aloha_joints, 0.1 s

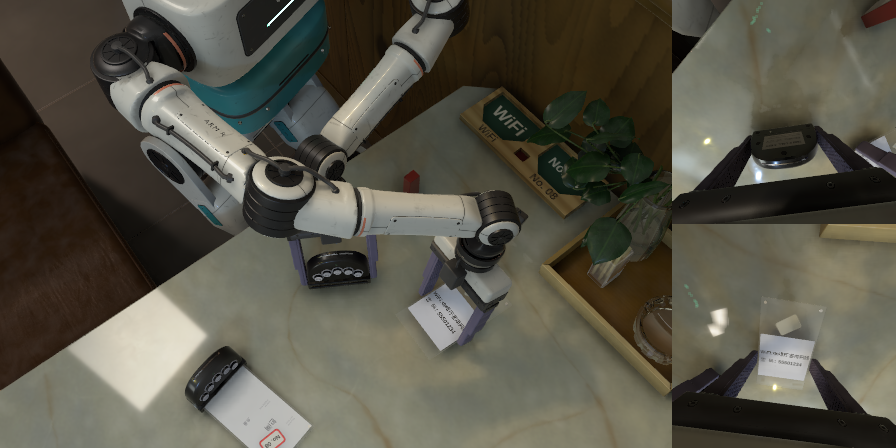R joints 91 11 -113 55 -83 85 -26, 565 -166 37, -7 -25 -97, 94 -35 2, 95. L joints 87 -17 -105 79 -103 67 -128, 375 -209 32, 19 -18 -96, 75 66 2, 108. Torso joints 270. Base. Camera 754 -599 1216, -33 34 -88, 80 60 -6
[1.523, -0.305, -1.829, 1.373, -1.797, 1.168, -2.237, 0.84, 1.597, 0.186, -1.978, 0.964, -1.445, 1.483, -0.451, 0.74, 0.270, 0.000, 0.000, 0.000]

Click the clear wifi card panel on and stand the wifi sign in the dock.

[1.563, -0.293, -1.827, 1.431, -1.822, 1.223, -2.053, 0.76, 1.613, 0.150, -1.964, 0.930, -1.415, 1.525, -0.285, 0.66, 0.270, 0.000, 0.000, 0.000]
